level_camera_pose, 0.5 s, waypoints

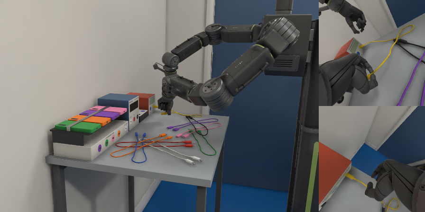R 40 341 1618, -24 92 -30, 35 37 86, 6, tips 14 26 90, 15 53 92, 5 36 62, -8 34 56, -18 33 50. L 43 392 1416, -1 100 3, 25 3 -97, 0, tips 15 -31 90, 16 -46 91, 5 -38 54, -9 -35 48, -18 -35 44. Base. Camera 1255, 0 24 97, 100 -1 0
R510585654476592470535537586006t500500500i500500500m500500500r500500500l500500500 L511598604499600503525503403000t500500500i500500500m500500500r500500500l500500500 B500500500

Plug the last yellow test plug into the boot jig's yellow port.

Rt500500499 L510607605500600503498503400000t501497499i500503499
